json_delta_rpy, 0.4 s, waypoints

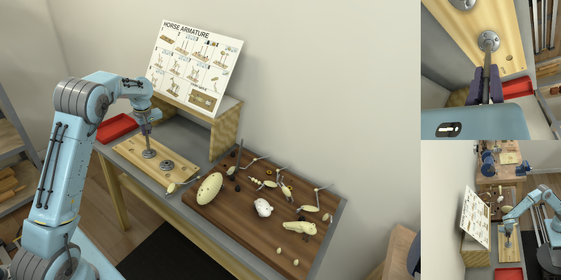R 554 228 106, 0 0 -100, -97 24 0, 12. Base. Camera 65 -464 714, 64 46 -61, 62 -78 6

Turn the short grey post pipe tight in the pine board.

{"arm": {"position": {"x": 3.8, "y": 5.4, "z": -0.1}, "rotation": {"roll": 0.0, "pitch": 0.0, "yaw": -50.9}, "grip": 0.00}, "base": {"forward": 0.0, "left": 0.1, "turn_left": 0.0}}
